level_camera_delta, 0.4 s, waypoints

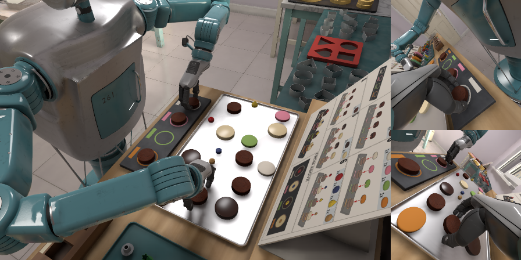R -28 585 379, 0 100 0, 48 0 88, 58, tips 15 10 125, 22 83 125, 4 83 125. L -46 576 728, 1 100 0, 47 0 88, 39, tips 15 -19 125, 21 -73 125, 4 -73 125. Base. Camera 1403, -4 70 72, 100 6 0

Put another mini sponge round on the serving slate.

R500499500500500500485t500509500i500491500m500492500 L500499500500500500504t500502500i500498500m500498500 B500500500
